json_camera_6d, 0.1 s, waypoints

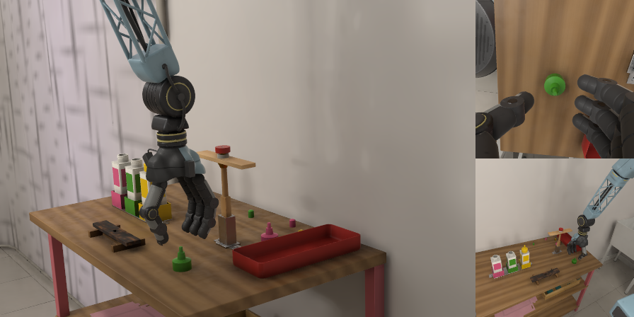R -121 145 1422, 6 98 21, 78 -17 60, 55, tips 0 -40 176, 30 38 178, 0 38 178, -30 38 178. Camera 516, -5 -98 -21
{"arm": {"position": [-0.121, 0.145, 1.422], "rotation": [-0.619, -0.127, 0.775, 0.783, -0.171, 0.598], "gripper": 0.055, "thumb": [0.000, -0.040, 0.176], "index": [0.030, 0.038, 0.178], "middle": [0.000, 0.038, 0.178], "ring": [-0.030, 0.038, 0.178]}}

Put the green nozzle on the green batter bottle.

{"arm": {"position": [-0.120, 0.165, 1.426], "rotation": [-0.615, -0.127, 0.778, 0.786, -0.170, 0.594], "gripper": 0.056, "thumb": [0.000, -0.041, 0.176], "index": [0.030, 0.039, 0.178], "middle": [0.000, 0.038, 0.178], "ring": [-0.030, 0.038, 0.178]}}
